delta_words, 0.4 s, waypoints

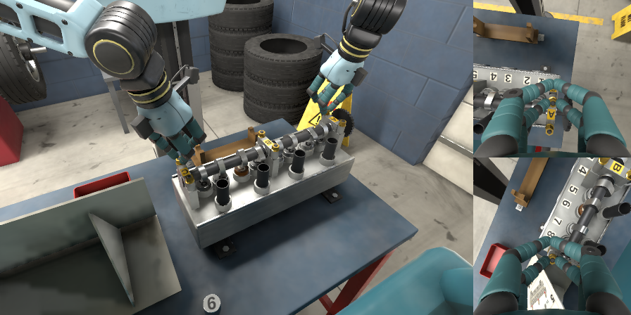R -99 314 379, 17 96 23, 82 0 -57, 0, tips 19 -8 128, 19 4 127, -19 12 130, -19 -11 131. L 204 317 551, -16 96 23, 82 0 57, 0, tips 19 7 128, 19 -4 127, -19 -10 131, -19 13 131. Base. Camera 509, 0 66 75, 100 0 0

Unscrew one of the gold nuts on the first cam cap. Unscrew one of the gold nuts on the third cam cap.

R left 1 away 1 tipaway 1 ccw 6t500503499i500497498m500490496r500513494 L left 5 near 5 ccw 25 open 6t500505502i500494503m500503499r500496499 B500500500
